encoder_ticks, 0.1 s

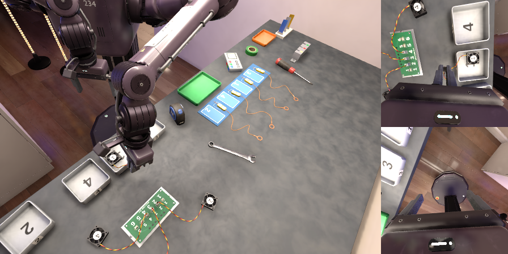R joints 136 3 -108 119 -53 33 -150, 303 52 97, 0 0 -100, 0 -100 0, 110. L joints -51 140 43 95 -54 26 96, 561 232 76, 14 -15 -98, -75 -66 -1, 7. Torso joints 611. Camera 822 373 656, -59 2 -81, -7 99 8
3599,2081,819,3407,1448,2420,343,110,1473,3646,2533,3129,1432,2349,3137,7,611

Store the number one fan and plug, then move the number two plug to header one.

3599,2081,819,3407,1448,2420,343,110,1494,3637,2570,3189,1397,2321,3276,0,611
